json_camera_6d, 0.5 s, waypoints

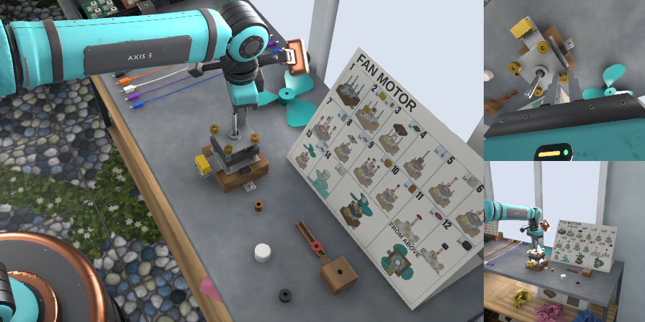R -3 -97 1052, 0 58 81, -20 -80 57, 16. Camera 926, 0 -58 -81
{"arm": {"position": [-0.003, -0.097, 1.052], "rotation": [-0.979, 0.165, -0.117, -0.202, -0.797, 0.569], "gripper": 0.016}}

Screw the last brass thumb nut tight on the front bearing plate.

{"arm": {"position": [-0.004, -0.097, 1.051], "rotation": [-0.481, -0.709, 0.515, 0.876, -0.390, 0.282], "gripper": 0.000}}
